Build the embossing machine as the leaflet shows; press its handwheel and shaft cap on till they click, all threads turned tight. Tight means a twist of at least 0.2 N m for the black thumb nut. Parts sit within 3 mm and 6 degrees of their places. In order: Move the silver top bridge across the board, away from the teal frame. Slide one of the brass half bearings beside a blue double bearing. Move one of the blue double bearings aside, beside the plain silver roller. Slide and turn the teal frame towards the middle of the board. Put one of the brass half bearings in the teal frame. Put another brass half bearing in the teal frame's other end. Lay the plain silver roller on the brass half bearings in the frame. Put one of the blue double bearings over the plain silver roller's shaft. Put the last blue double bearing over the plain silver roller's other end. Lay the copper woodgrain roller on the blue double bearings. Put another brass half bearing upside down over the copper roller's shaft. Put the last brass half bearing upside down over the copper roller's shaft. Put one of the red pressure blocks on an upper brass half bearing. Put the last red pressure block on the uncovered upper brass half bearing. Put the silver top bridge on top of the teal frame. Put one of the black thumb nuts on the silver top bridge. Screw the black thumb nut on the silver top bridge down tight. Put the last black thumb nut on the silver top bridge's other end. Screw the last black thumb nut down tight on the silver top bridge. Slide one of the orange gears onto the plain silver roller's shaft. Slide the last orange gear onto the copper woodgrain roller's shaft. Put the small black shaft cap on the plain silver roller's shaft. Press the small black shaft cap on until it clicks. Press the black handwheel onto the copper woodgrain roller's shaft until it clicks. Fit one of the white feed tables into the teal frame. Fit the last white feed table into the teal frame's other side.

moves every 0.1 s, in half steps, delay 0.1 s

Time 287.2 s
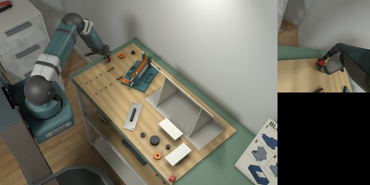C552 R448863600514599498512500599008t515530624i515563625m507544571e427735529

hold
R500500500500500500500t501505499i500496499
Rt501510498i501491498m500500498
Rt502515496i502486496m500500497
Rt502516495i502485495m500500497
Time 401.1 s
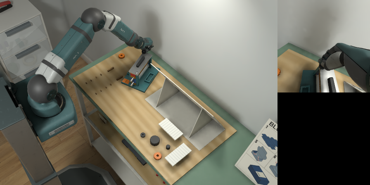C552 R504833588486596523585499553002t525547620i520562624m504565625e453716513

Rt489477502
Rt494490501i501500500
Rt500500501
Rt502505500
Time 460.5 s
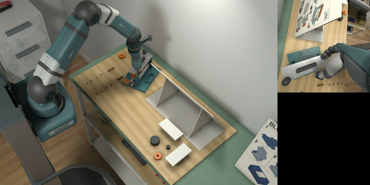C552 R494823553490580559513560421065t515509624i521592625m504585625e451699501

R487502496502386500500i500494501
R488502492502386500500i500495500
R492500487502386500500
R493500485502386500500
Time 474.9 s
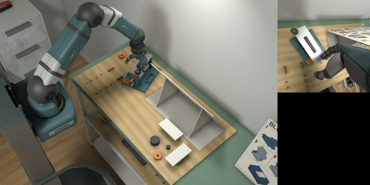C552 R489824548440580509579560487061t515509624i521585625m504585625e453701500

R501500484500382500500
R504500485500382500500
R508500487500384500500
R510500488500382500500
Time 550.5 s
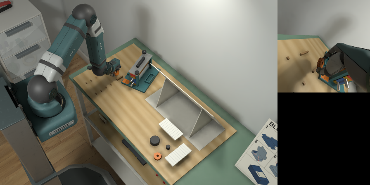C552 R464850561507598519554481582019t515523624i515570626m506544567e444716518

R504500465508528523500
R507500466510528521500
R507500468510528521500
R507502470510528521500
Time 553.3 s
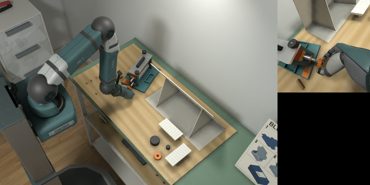C552 R481856535498559580574555461019t514523624i515570626m506544567e463723507

R507502505500502502500
R503500504
hold
hold
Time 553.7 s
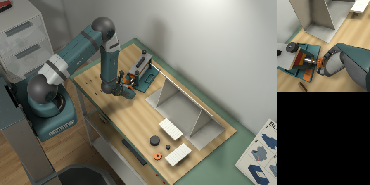C552 R483856536499559581572557459019t515523624i515570626m506544567e463723507

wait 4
R503500506
R506502511
R506500511
R505500505
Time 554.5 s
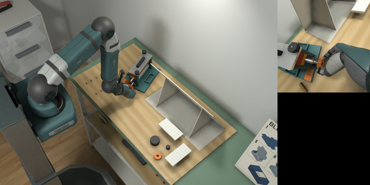C552 R483856537499559581572557460019t515523624i515570626m506544567e463723507

R503498504
R500500502502500500500
R500500502
R500502502
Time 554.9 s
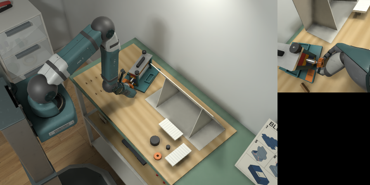C552 R484856538499558581572557460019t515523624i515570626m506544567e462723507

R503502504
R503500504
R503498506
R503498506
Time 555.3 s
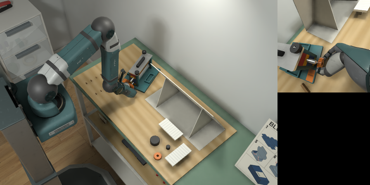C552 R484857539499558581572557460019t515523624i515570626m506544567e462724507

R503500504
hold
hold
hold
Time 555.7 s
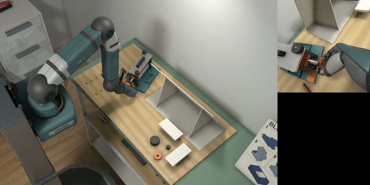C552 R485857540499558582572557460019t515523624i515570626m506544567e462723508

hold
Rt500507499
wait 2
R503500506
R506500509500500502500
R508500513
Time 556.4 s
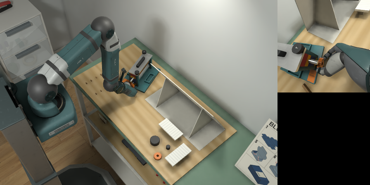C552 R485857540499558582572557460019t515523624i515570626m506544567e462723508

R509500515
R509500515
R506500511
R503500508
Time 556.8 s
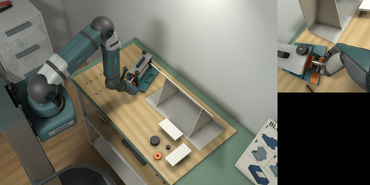C552 R487857543499558582571558460019t515523624i515570626m506544567e462723508

hold
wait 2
Rt500503500i501497500
Rt500499500i500499500
Rt500498500i500502500
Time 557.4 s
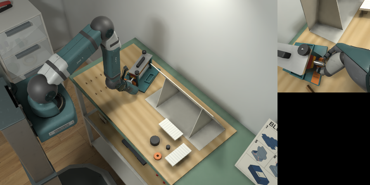C552 R487857544499558582571558460019t515523624i515570626m506544567e462723508

Rt500496500i500504500
Rt500495500i500506500m500500502
Rm500499504
Rm500500505
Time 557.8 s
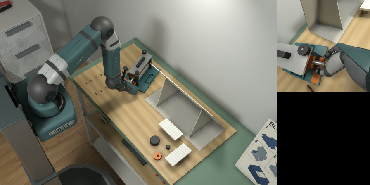C552 R487857544499558582571558460025t515519624i515574626m506544567e462724508

Rt501500500m500500505
Ri500503500
Ri500504499
Rm500500501
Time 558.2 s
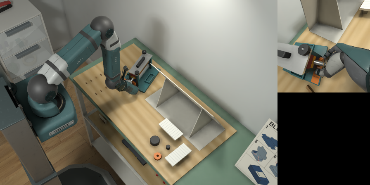C552 R487857544499558582571558460027t515517624i515575626m506544573e462723508

hold
hold
hold
R494500487500502500500i499503501
R488500474
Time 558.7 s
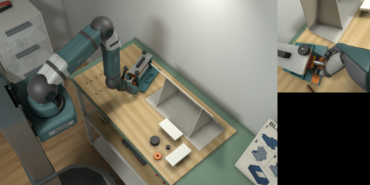C552 R487857544499558582571558460027t515518624i515576625m506544574e462723508

R484500462498500498500
R487500456497498494500i500499500
R494498450494494491500
R502498449490490488500t500498500i501500500
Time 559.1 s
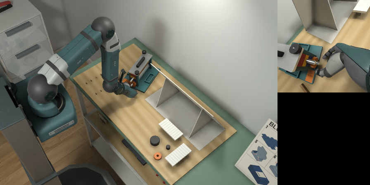C552 R484857537500559581572556460028t515518624i515579625m506544574e463723507

R510496450485484484500
R516496449485482480500t500498500
R520496448482480479500
R520498448480480479500
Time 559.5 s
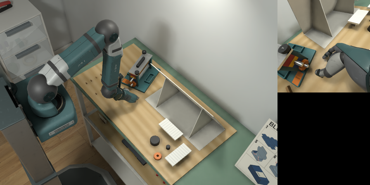C552 R486856526499566575582544463030t515516624i516578625m506544574e468723501

R520496450481482481500
R520496450481482481500
R518496450479482481500
R520496450478482479500
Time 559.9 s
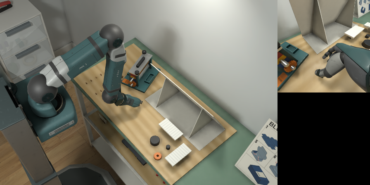C552 R489856515499576565592526470030t515516624i516578625m506544574e473723494

R520496450479482481500
R518498450477482482500
R518496450475482482500
R518496450475482482500
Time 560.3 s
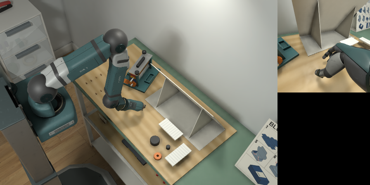C552 R493855504502586551598509480030t515516624i516578625m506544574e477722486

R518496450475482484500
R518498450473482484500
R518498450473482484500
R516498451473482484500
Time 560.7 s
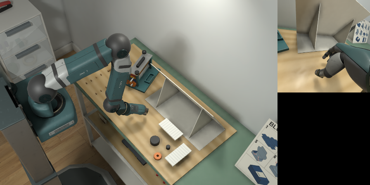C552 R497855493507593535600495493030t515516624i516578625m506544574e480722479

R516498451471482487500
R518498450471482487500
R518498450471482487500
R516500451469482487500
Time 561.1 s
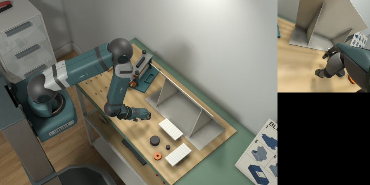C552 R501855482514598517598484509030t515516624i516578625m506544574e482722472

R516500451469482487500
R518498450470484489500
R518498450470484489500
R516500453468484489500
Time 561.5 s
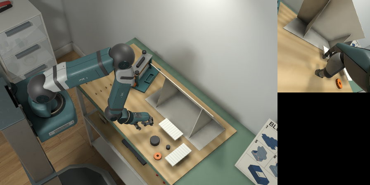C552 R505855471522597497595479525030t515516624i516578625m506544574e483722465

R516500451466482489500
R516500451466484491500
R516500451466484491500
R518502450466484491500
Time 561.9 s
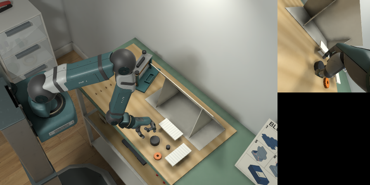C552 R508854461531593478589481542030t515516624i516578625m506544574e484723459

R518502450466484493500
R516502451466484493500
R514500451466486493500
R515502455467486495500
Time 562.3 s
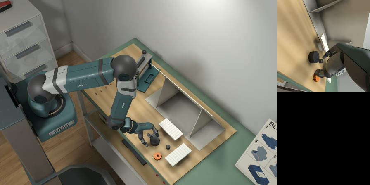C552 R512854450539583460582489556030t515516624i516578625m506544574e485725452

R514502461471488497500
R511502468477490498500
R505500481488496498500
hold
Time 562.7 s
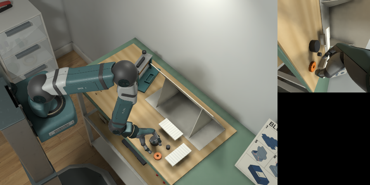C552 R515854441545572447577499564030t515516624i516578625m506544574e486727448

R500500498
R500500500500500500500
hold
hold
R505512495
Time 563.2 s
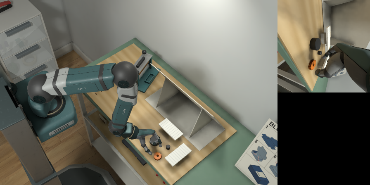C552 R516854440546571446576500565030t515516624i516578625m506544574e486727447

R508528488500502500500
R510536486500504500500
R510538486
R508532488500502500500
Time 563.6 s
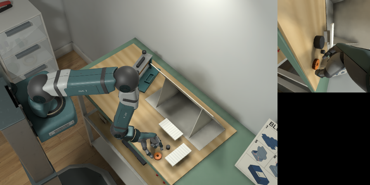C552 R517860438545571445577500563030t515516624i516578625m506544574e487732446

R507524491500502500500
R503512495
hold
R500502500t500505500i499495500
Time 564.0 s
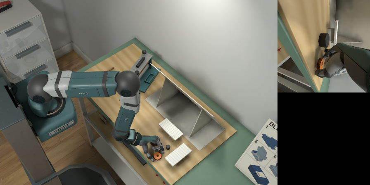C552 R518864437544571445578500562030t515516624i515578625m506544574e488736444

Ri500495500
R500502500i500495500
Rt501505500i500494500
hold
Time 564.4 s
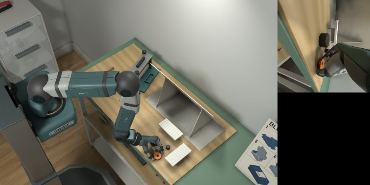C552 R518864437544571445578500562025t514519624i515575626m506544574e488737444

Rt501505500i500494500
Rt501505500i500493500
Rt501505500i501493500
Rt501503499i501496499
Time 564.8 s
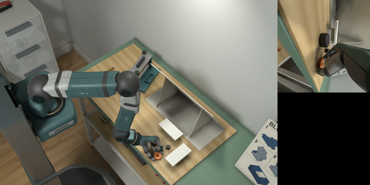C552 R518864437544571445578500562021t514521625i514571626m507543574e488737444

Rt502507499i502493498m500500499
Rt502511498i502489497m500500497
Rt502512498i502488497
Ri502488497m500500497
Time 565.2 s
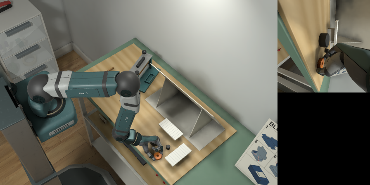C552 R518864437544571445578500562019t514522625i515569625m507544572e488737444

Rm500500497
Rm500500497
hold
Rm500500497
R498500500
R498490502m500500497
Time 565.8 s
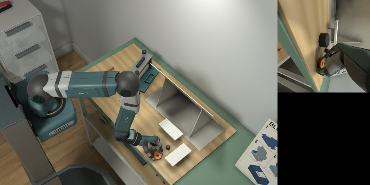C552 R518864437544571445578500562019t514522625i515569625m507544567e488737444

R499476504502502502500
R498466511508504501500t501509498i500492499m500501498
R493464519514506502500t501506499i500495500
R489468530521508503500i500495499m500500501
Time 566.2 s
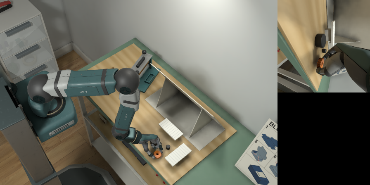C552 R518860438543572446579498561019t515522625i515569625m507544564e487732445

R486472539527512504500t501505499i501494499
R483476543531514503500m500500502
R482476548533514505500
R484478547533514505500
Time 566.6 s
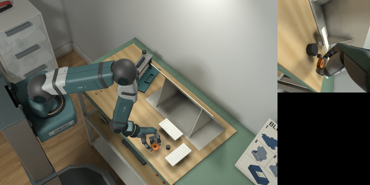C552 R515854446538582457584489554020t515522624i515570626m507544565e485724449

R484480549534516507500
R482480548534516507500t500506499i501493499m500500501
R482478548532516507500i501494499
R482482550532516509500t500507499i501493499
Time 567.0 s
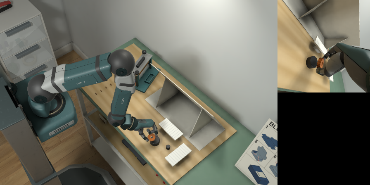C552 R511850456531592475590481540020t515522624i515569626m507544566e483718455

R484484549532516509500t500506499i500494499
R482490550532516509500
R482492550532516509500t501508499i501492498m500500499
R480496550532516511500t500506499i501493499
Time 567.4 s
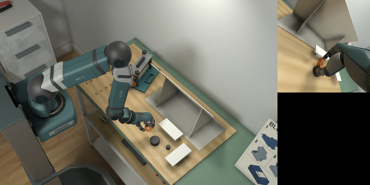C552 R507847467523597494595479525020t515522624i515569626m507544567e480714461

R480498552530516511500t500508498i501493498
R480500552530516511500t501509498i501492498m500500499
R480502552531516513500t501508499i501493499m500500498
R480502550531518513500t501509499i501492499
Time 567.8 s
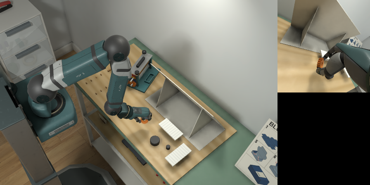C552 R503846478516598513598483509019t514522624i515569625m507544566e479713468

R482500552531518513500t501507499i501493499
R480500552529518515500t501506499
R481502554529518517500i500494498m500500501
R481502554527518516500m500500502
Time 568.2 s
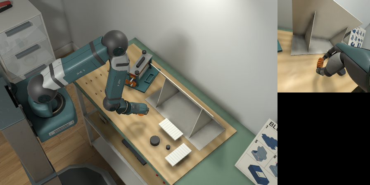C552 R499846490509594533599493493020t515522624i515569626m507544564e477713475

R479502554527518518500
R479502554527518518500t500506499i501494499
R477502555527518518500m500500501
R477502557526518520500
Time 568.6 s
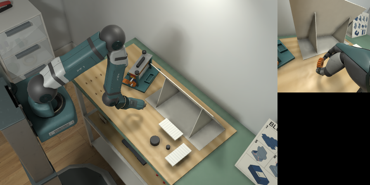C552 R494847501503586550598508479020t515522624i515569625m507544566e474713483

R477502557526518520500
R479502556524518520500
R477502559524520522500
R477502559522520523500
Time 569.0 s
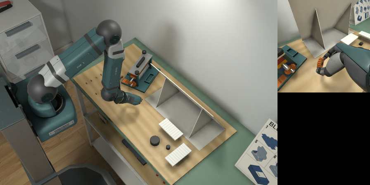C552 R490847514500576565592526469020t515522624i515570625m507544566e470714491

R477502557522520523500
R477502557520520523500
R479502554518518521500
R484502547513514518500
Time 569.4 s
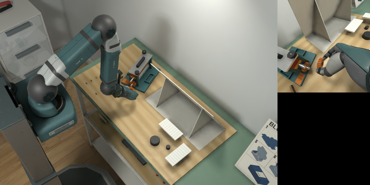C552 R485847526499565576580546462020t515522624i515570625m507544566e465714499

R488502540511512514500
R497500529
R501500518503502504500
hold
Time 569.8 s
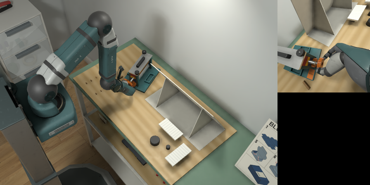C552 R483847535500559581572556459020t515522624i515570625m507544566e461714504

hold
hold
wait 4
R503500508
R504502513
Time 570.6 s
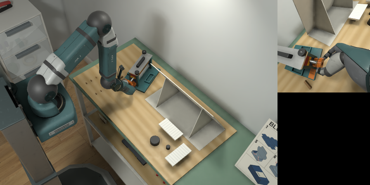C552 R483847536500559581571557459020t514522624i515570625m507544566e460714504

R504500513
R503500508500500500500
hold
R500500502
